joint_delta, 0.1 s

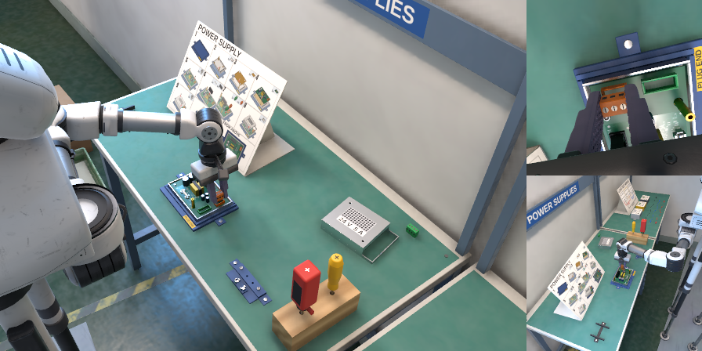R joints -94 95 99 116 84 77 64, 597 241 52, 1 -11 -99, -100 -10 0, 22. Torso joints 671. Base. Camera 211 -682 1094, 35 62 -70, 87 -49 0

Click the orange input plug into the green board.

R497493503496498496507478 B500500500
